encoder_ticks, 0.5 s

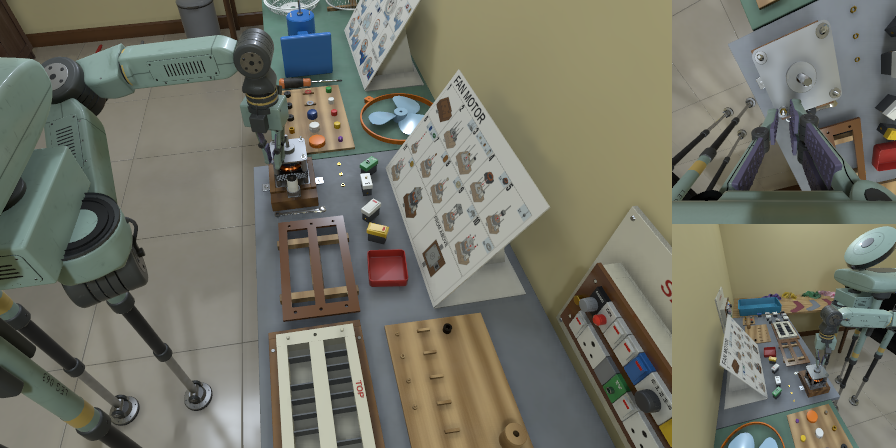R joints -108 111 75 113 65 95 -77, 511 306 130, 0 0 -100, 93 -36 0, 14. Torso joints 554. Base. Camera 571 -477 770, 6 66 -75, 99 -14 -4
815,3308,2898,3332,2786,3130,1167,14,554,0,0,2048

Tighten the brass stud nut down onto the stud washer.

818,3308,2900,3330,2787,3130,913,5,554,0,0,2048
